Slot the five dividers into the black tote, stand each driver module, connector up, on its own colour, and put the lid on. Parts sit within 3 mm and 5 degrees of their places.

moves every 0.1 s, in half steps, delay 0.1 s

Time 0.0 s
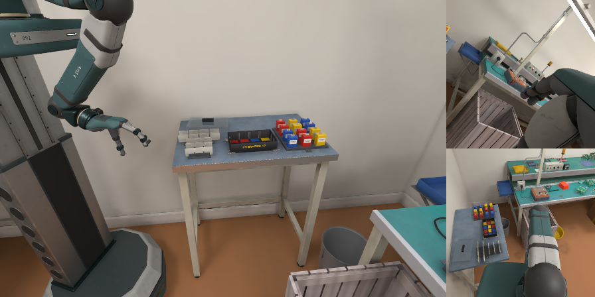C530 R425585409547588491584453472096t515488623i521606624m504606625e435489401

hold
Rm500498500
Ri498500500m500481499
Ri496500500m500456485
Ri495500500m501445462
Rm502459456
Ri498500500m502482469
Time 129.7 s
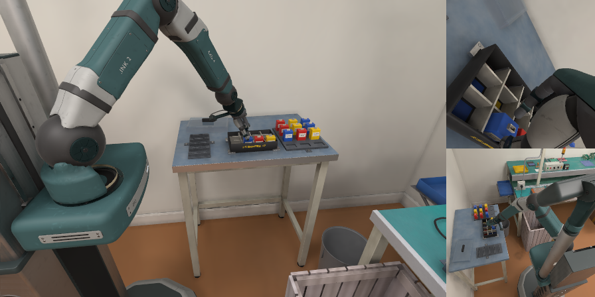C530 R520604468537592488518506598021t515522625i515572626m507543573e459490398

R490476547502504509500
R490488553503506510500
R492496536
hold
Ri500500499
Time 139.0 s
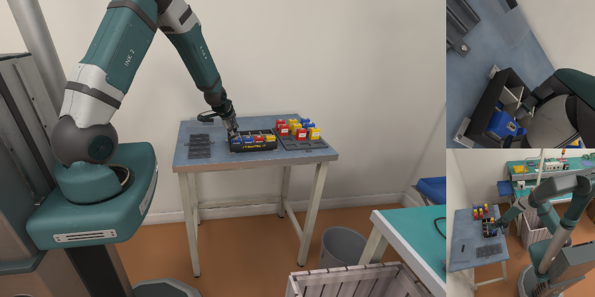C530 R511604466533594491518503598020t515523624i515571625m506544572e459484396

R582472536498504497500m500500502
R597486543496502495500m500500502
R602494543498502494500
R605496544498502494500
R582496533499502496500
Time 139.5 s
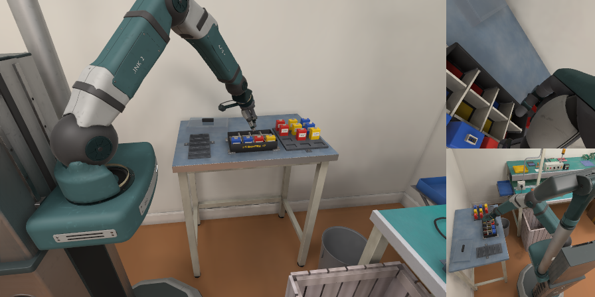C530 R534601476536593488521505598023t515520624i515573625m506544574e469494401

R541498514
hold
R500498500
hold
B504500500
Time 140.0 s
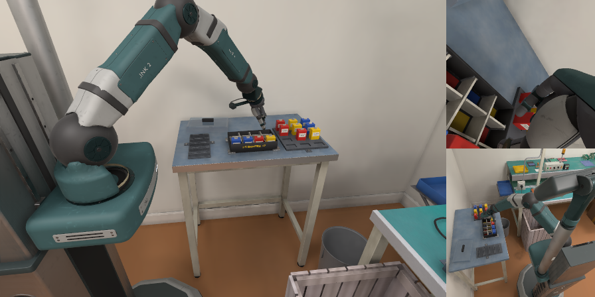C530 R539601479537592487521505598023t515520624i515573625m506544574e471497402

B514500500
B529500500
B543500500
B553500501
B557500501
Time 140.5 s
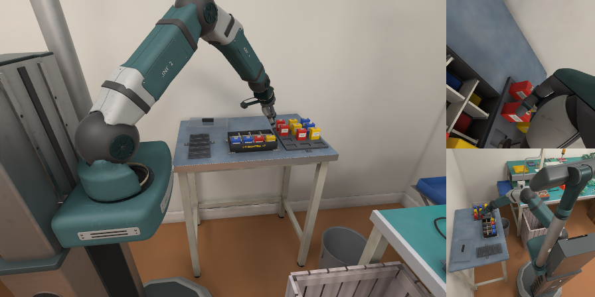C530 R556601480537592487521505598023t515520624i515573625m506544574e488497404

B558500501
B554500501
B545500501
B532500500
B517500500
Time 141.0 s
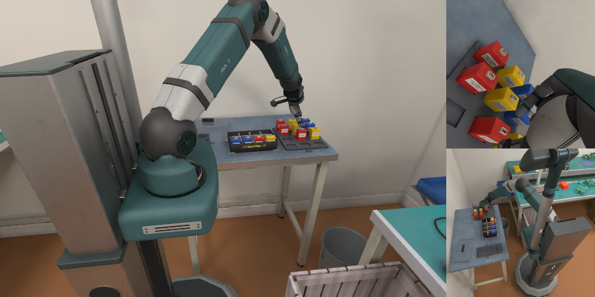C530 R582601482536592488521505598023t515520624i515573625m506544574e513497406

hold
hold
hold
hold
hold
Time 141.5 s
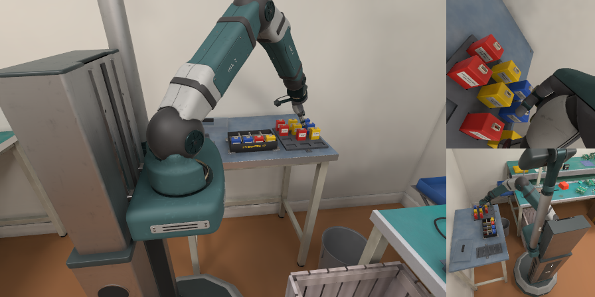C530 R583601482537592488521505598023t515520624i515573625m506544574e515497406

hold
R496520498
R495542496
R496544498
R500532500501502502500
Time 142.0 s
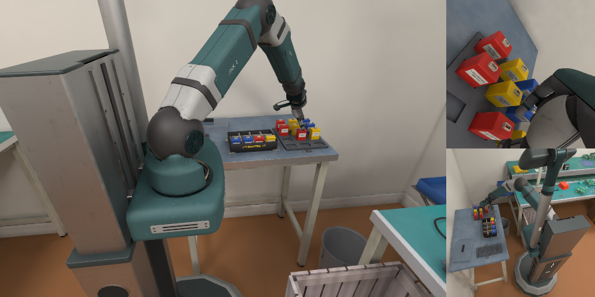C530 R582607482537592488521505598023t515520624i515573625m506544574e516500408

R500518500
R500506500500500500500
hold
Rt500506500i500495500
hold
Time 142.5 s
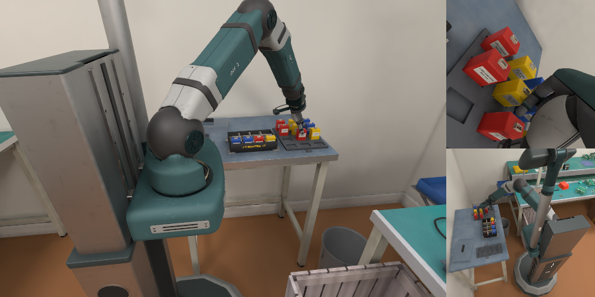C530 R582609482536592488521505598019t516523624i515571626m506544574e517501408

Ri500495500
Rt500504500i500495500
Rt500504500i500495500
Rt499500500i500497500
Rt500503499i500496499
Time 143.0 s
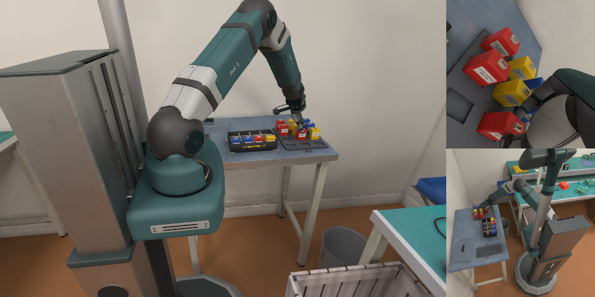C530 R582609482536592488521505598014t515526625i515567626m506544574e517501408

Rt500506498i500493498m500500497
R499498498
R499486498t500508498i501493498m500500497
R500468500m500500497
R500440500t500507499m500500497
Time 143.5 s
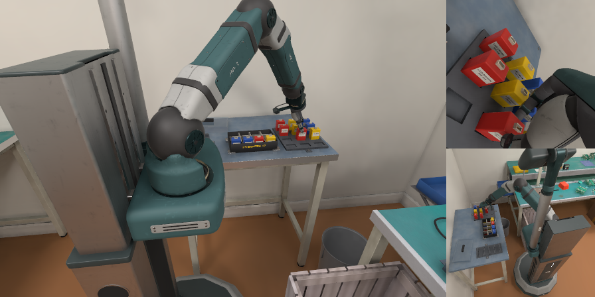C530 R582606482536592488521505598012t515527624i515565625m506544570e516499407

R494422499m500500497
R465432494500496500500
R438460491500492500500m500500497
R452482493
hold
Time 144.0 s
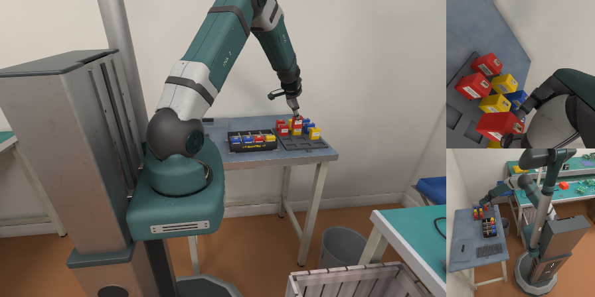C530 R573592481537592489518504598012t515527624i515565625m506544566e508489402

hold
R500500500
B499500500
B491500500
B477500500
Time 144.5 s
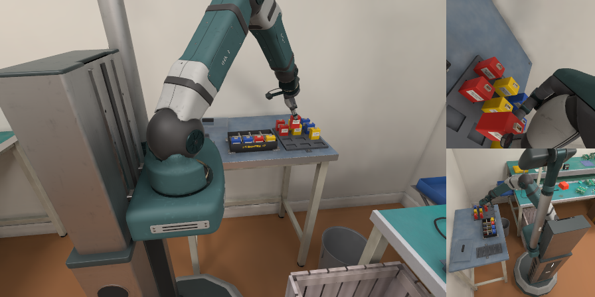C530 R571593481536593489518505598012t515527624i515565625m506544565e507489402

B462500500
B450500500
B445500500
B447500500
B454500500
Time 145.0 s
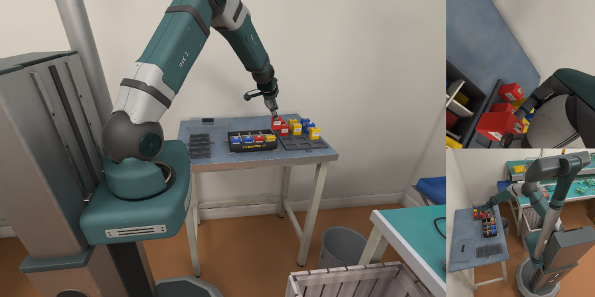C530 R544592479537592489518504598012t515527624i515565625m506544565e482489400

B467500499
B483500500
hold
hold
hold
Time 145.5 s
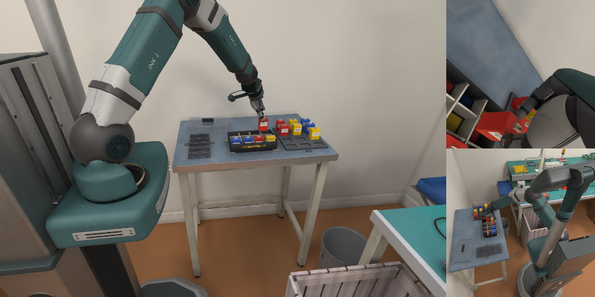C530 R538593478536592489518505598012t515527624i515565625m506544565e473489399

hold
R522504499499502498500
R542510499500502497500
R532518499500502497500
R512524499
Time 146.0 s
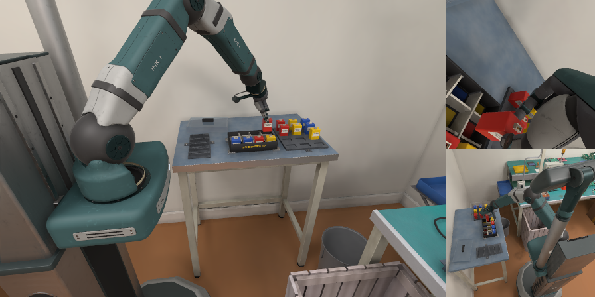C530 R543595478538592489519504598012t515527624i515565625m506544565e476492400

R502538499
R500550500
R500552503
R500544503
R498532501
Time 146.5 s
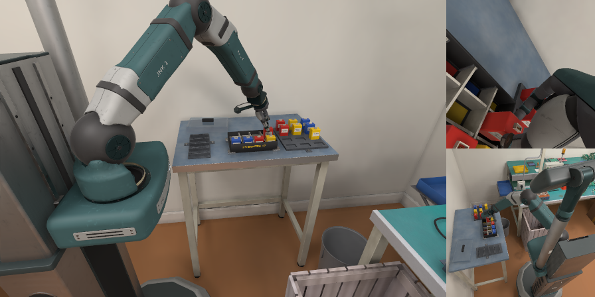C530 R544607478538592489519504598012t515527624i515565625m506544565e479498404

R500520500
hold
hold
hold
R500500500t500504499i500497499
Rt501500500i500499500
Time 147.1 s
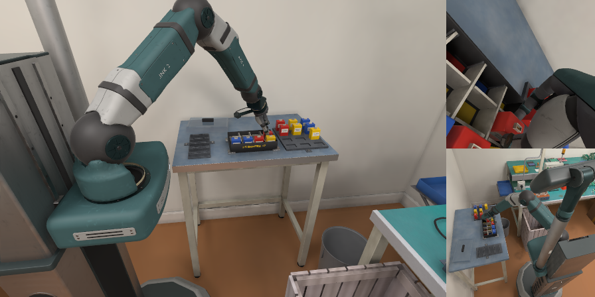C530 R544609478538592489519504598013t515527624i515566625m506544565e480499405

R500498500t500498500i500502500
Rt500497500i500502500
hold
Rt500499500
Rm500500504
hold
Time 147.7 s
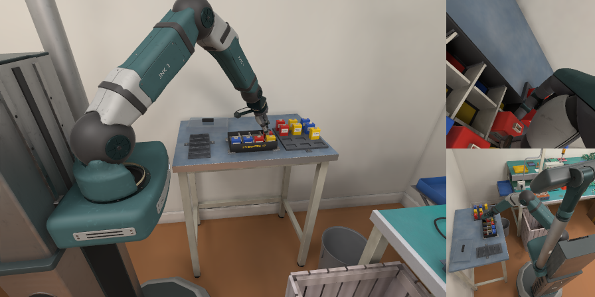C530 R544609478538592489519504598016t516525624i515568625m506544566e480499405

R498498501495500504500m500500502
R495492504487500512500m500500501
R495486504480500517500m500500502
R500480503479500518500
R502484499482500513500m500500502
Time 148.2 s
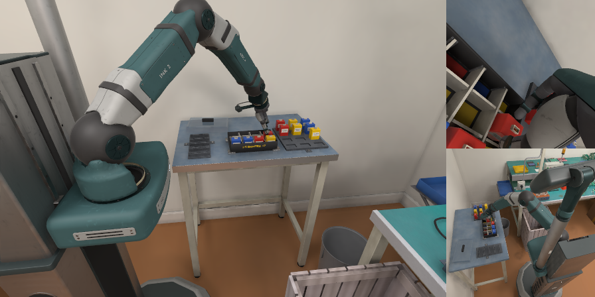C530 R543607479528593477518518597017t516524624i515569625m506543570e480501406

R504494495490500507500m500500502
R501502492m500500502
R501504492m500500502
R501500494503500498500m500500502
R499494498505500496500m500500502
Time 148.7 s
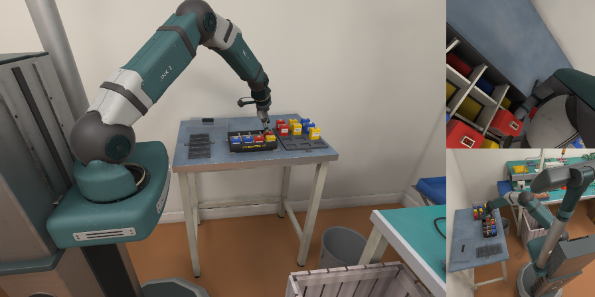C530 R543606477526593474517522596016t516524624i515569625m507543573e481501406

R517484502508500491500t500496500i500505500
R552472506512502486500
R582474509516502481500
R597486513516502478500
R580494510513502480500
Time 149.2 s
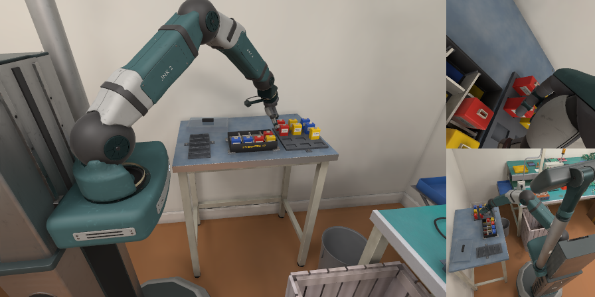C530 R558601480538591484521509597023t515521624i515573625m507543574e485503404

R540498503
hold
R499500498502500499500
R500502500
hold
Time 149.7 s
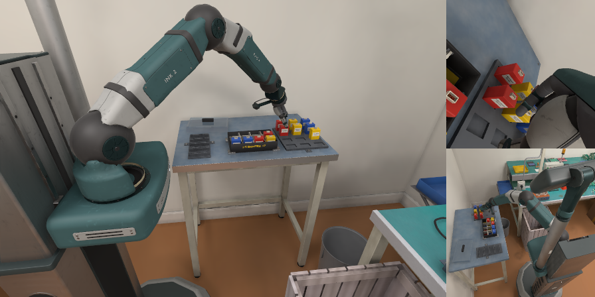C530 R563601480542590486522505598023t515521624i515573625m507543574e486504404

hold
B501500500
B509500500
B523500500
B539500499
B550500499
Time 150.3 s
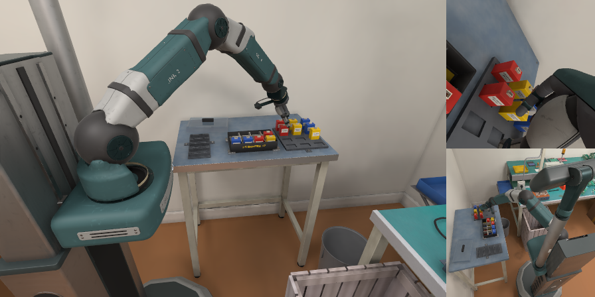C530 R569600481542590487522505598023t515521624i515573625m507543574e495504405

B553500500
B551500500
B542500500
B529500499
B513500500
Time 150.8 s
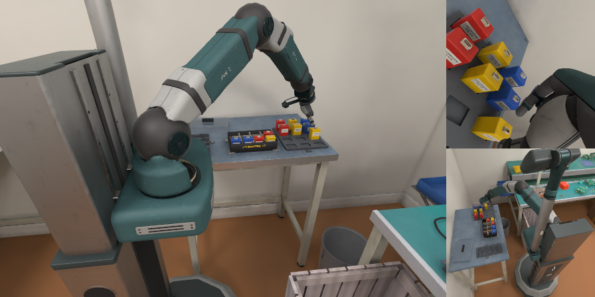C530 R596601482542590486522505597023t515521624i515573625m507543574e519505407

hold
hold
hold
hold
hold
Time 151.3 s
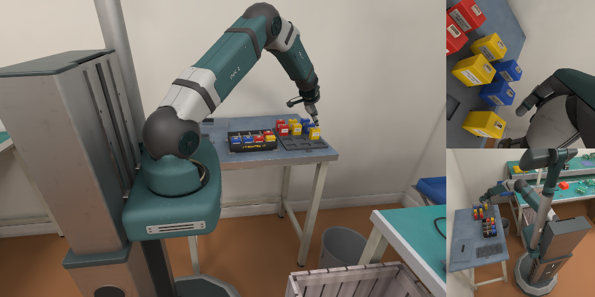C530 R597601483542590486522505598023t515521624i515573625m507543574e520505407

hold
R501520502
R502540503
R502544503
R501532502
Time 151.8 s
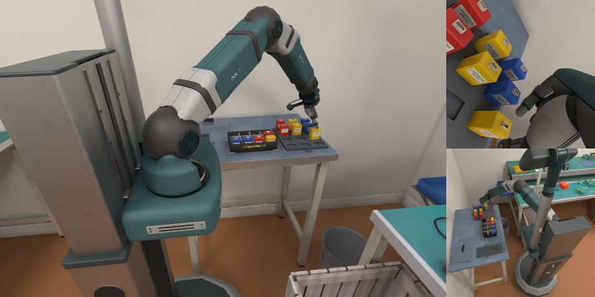C530 R597606483542590486522505597023t515521624i515573625m507543574e521508408

R500516500
hold
hold
Rt500506500i500495500
hold
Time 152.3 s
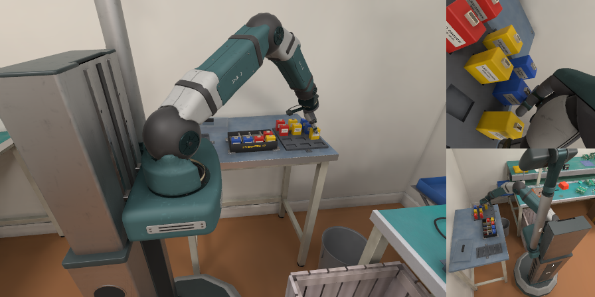C530 R597609483542590486522505598021t515522624i515573625m507543574e522510409

Rt500506500i500495500
Rt500505500i500495500
Rt500504500i500495500
Rt499500500i500499500
Rt500504499i501496499m500500499
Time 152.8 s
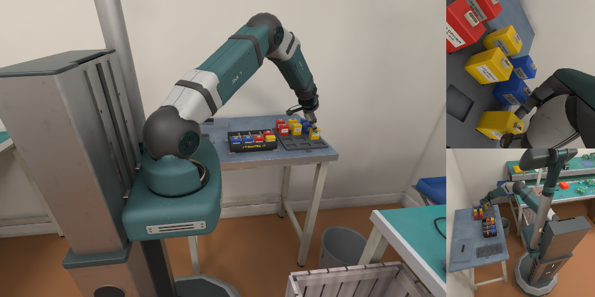C530 R597609483542590486522505598013t515527625i515567626m507543574e522510409

Rt500507498i501493498m500500497
R499498498
R499486498t500507498i500493498m500500497
R500466500m500500497
R500438500m500500497
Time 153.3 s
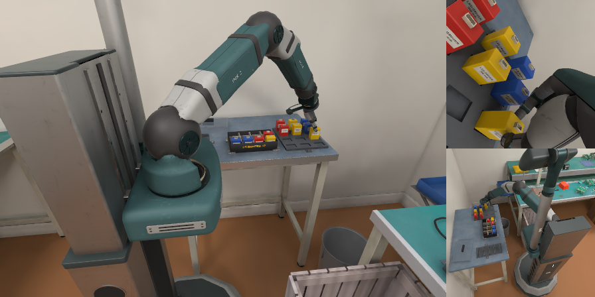C530 R597605483542590486522505598012t516528624i515566625m507543569e521508408

R493418498m500500497
R461432494500496500500
R434462492500492500500m500500497
R448484494
hold
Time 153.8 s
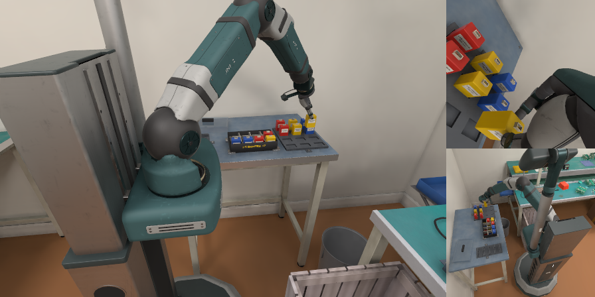C530 R588592482543590488518504598012t516528624i515566625m507543566e513495404

Rm500501499
hold
hold
B493500500
B480500500
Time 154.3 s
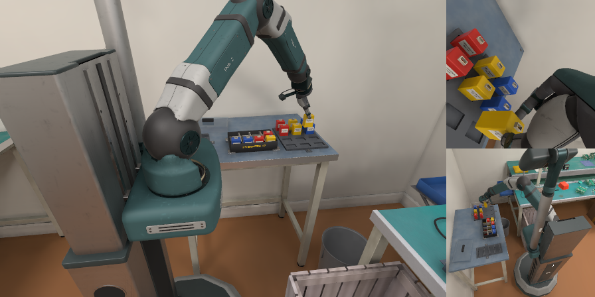C530 R586593482542590488518505598012t516528624i515566625m507544565e512495404

B466500499
B455500499
B446500499
B441500499
B438500499
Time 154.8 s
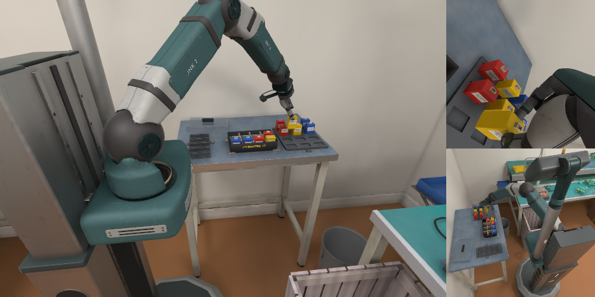C530 R562593480542590488518504598012t516528624i515566625m507544565e488495402

B439500499
B443500499
B452500499
B462500499
B475500499
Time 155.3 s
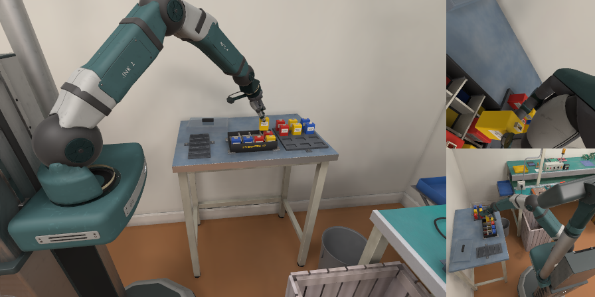C530 R533592477542590488519504598012t516528624i515566625m507544565e460495399

B488500500
hold
hold
hold
hold
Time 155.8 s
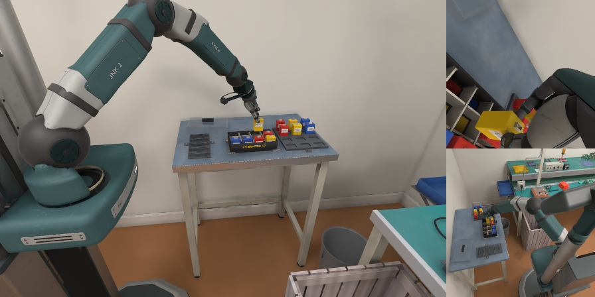C530 R532593477542590488519504598012t516528624i515566625m507544565e457495399

R496518498502498499500
R494540499500498497500
R494552499
R498552501
R500548503
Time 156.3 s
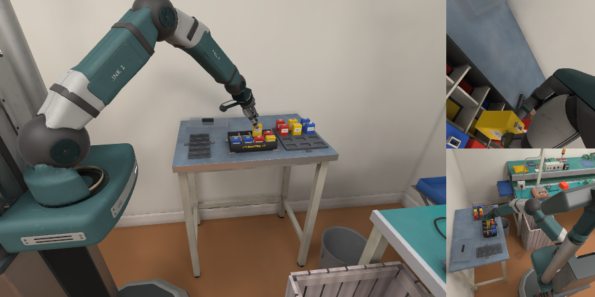C530 R531604477543589488518504598012t516528624i515566625m507544565e459500402

R500540503
R498528501
R500518500
R500508500
hold
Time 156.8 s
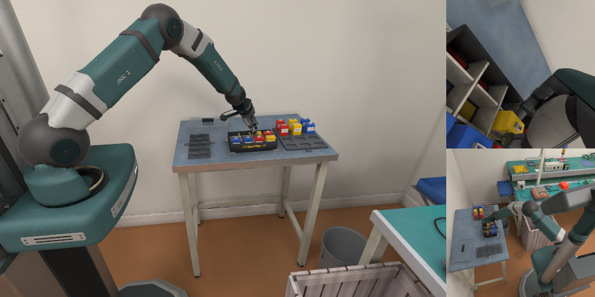C530 R531610477543589489518504598012t516528624i515566625m507544565e461504404

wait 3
Rt500503499i501496499
Rt501500500i500499500
Rt500498500i500502500
hold
hold
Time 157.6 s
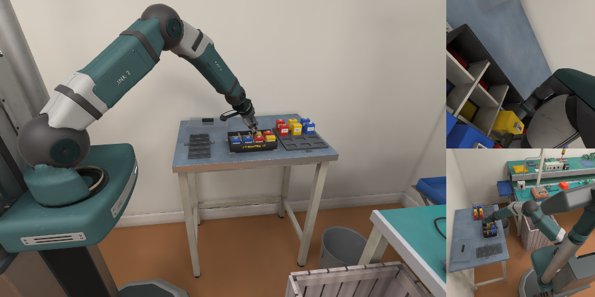C530 R531609477543589489518504598014t516527624i515568625m507544565e461504404

hold
R498496501495500504500
R495492504488500511500
R496486505482500516500m500500501
R501480504479500518500
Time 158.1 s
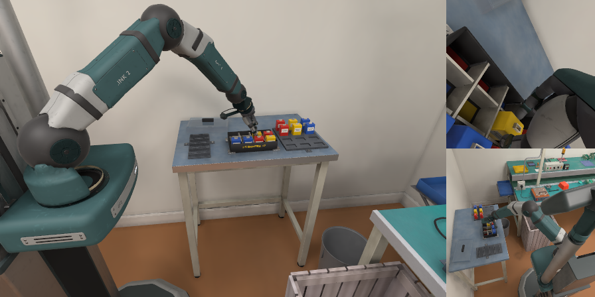C530 R530608478539591484517510598015t516526624i515568625m507544565e461504404

R502482499484500515500t500499500m500499505
R502494493492500509500m500500506
R501502492497502502500m499500506
R501504492m499500505
R501500494502500499500m500500502
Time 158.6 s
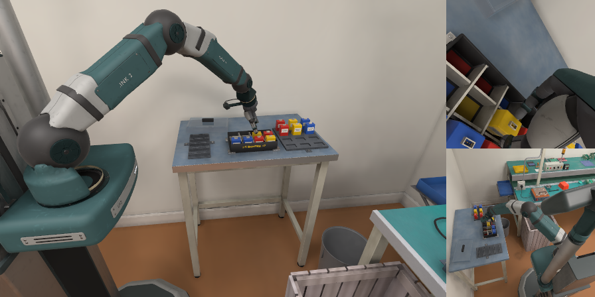C530 R531606477530592475516521596016t516526624i515569625m506544571e462506405

R499494498505500496500m500500502
R492484513509502496500t499495500i500505500
R483472538512504496500
R476472558516504498500t500496500i500503500
R470482573519506498500
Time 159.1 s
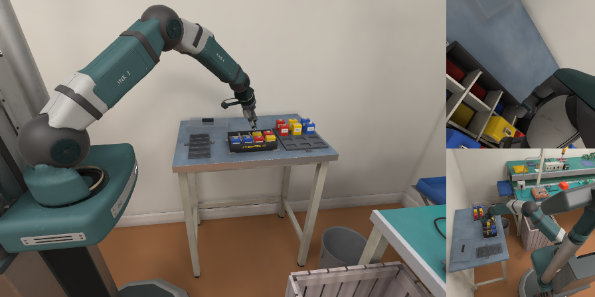C530 R528602482533593481518514597022t515522624i515573625m506543574e459504406

R476494561516504501500
R487498532
R496500508503500500500
hold
hold
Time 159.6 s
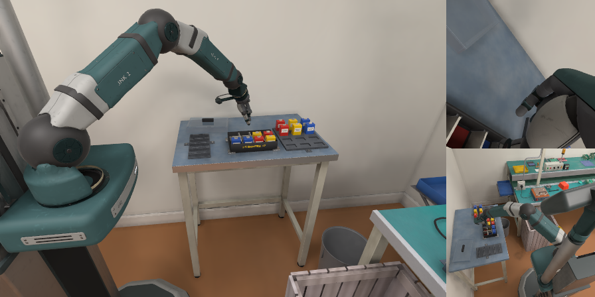C530 R524601492532594488521505598023t515521624i515573625m506543574e458506408

hold
hold
B507500500
B519500500
B532500500
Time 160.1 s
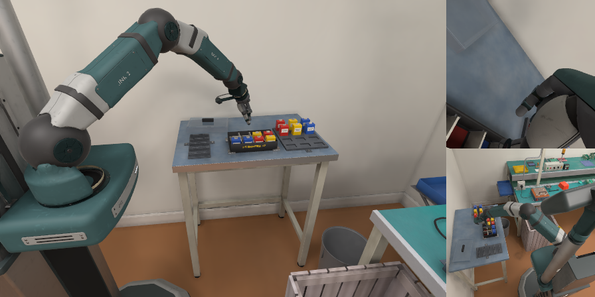C530 R527600492532594488521505598023t515521624i515573625m506543574e461505408

B544500500
B553500500
B559500500
B562500500
B563500500
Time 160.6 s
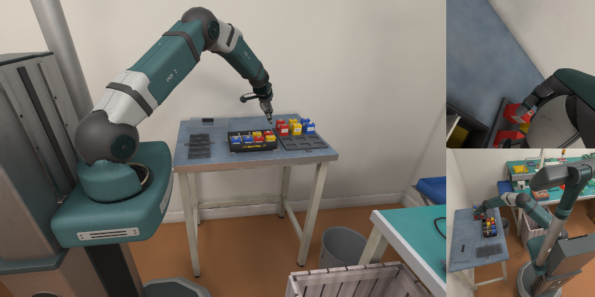C530 R556601494532594488521505598023t515521624i515573625m506543574e489505410

B560500500
B553500499
B543500499
B532500500
B519500500
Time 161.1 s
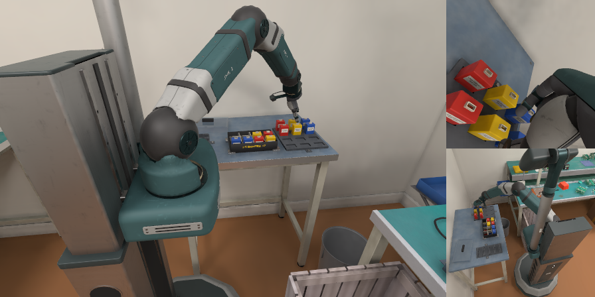C530 R583601496532594488521505598023t515521624i515573625m506543574e515505412

hold
hold
hold
hold
hold
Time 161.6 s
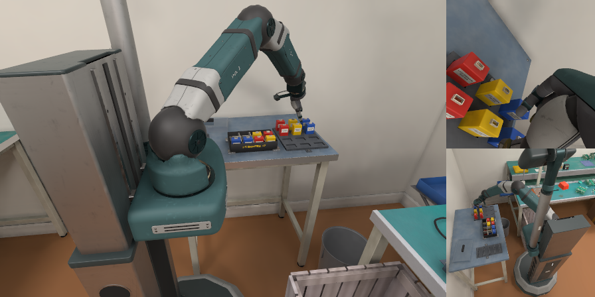C530 R584601496532594488521505598023t515521624i515573625m506543574e517505412

hold
R490518500
R481538502501500502500
R484542502
R494534499
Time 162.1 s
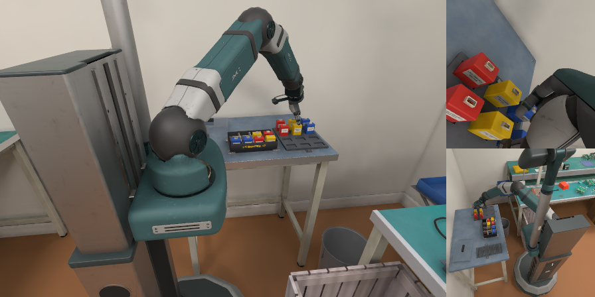C530 R581608496531594488521505598023t515521624i515573625m506543574e517507414

R499518498
R500506500
hold
Rt500504500i500495500
hold
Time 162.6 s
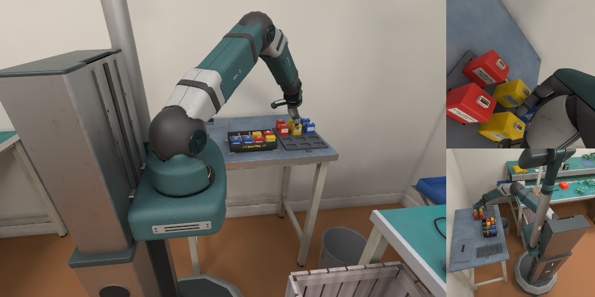C530 R581609496531594489521505598020t515522624i515571625m506543574e518509414

Rt500504500i500495500
Rt500503500i500495500
Rt500503500i500495500
Rt500503500i500495500
Rt500499500i500498500
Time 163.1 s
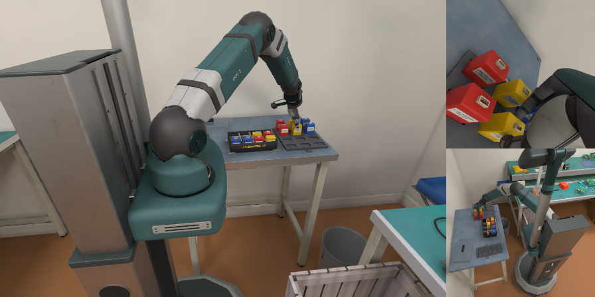C530 R581609496531594489521505598014t516526624i515566626m506543574e518509414

Rt500504499i501495498m500500499
R500498500t500506499i501494498m500500497
R500488500t500507499i501494499
R500472500t500507499m500500497
R499448498m500500497
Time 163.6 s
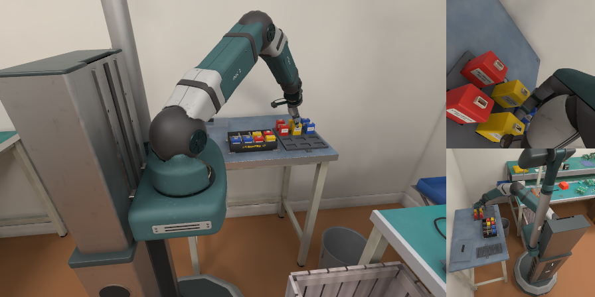C530 R581605496531594489521505598013t516527624i516565626m506544571e517507414

R498432497i500493498m500500497
R484432485m500500497
R463446470500498500500
R445470456500496500500m500500497
R432490446498496501500
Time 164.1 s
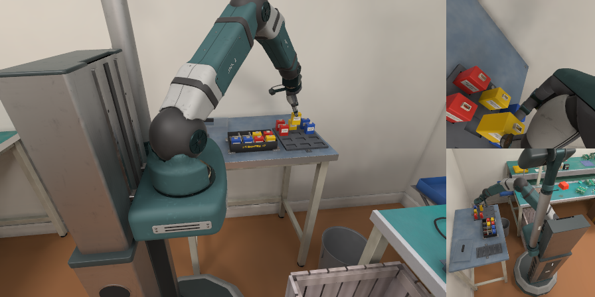C530 R574592490532594490520504598013t516527624i515565625m506544567e511494407

R426500441498496501500
R429500446498496501500
R456500465
R485500486
hold
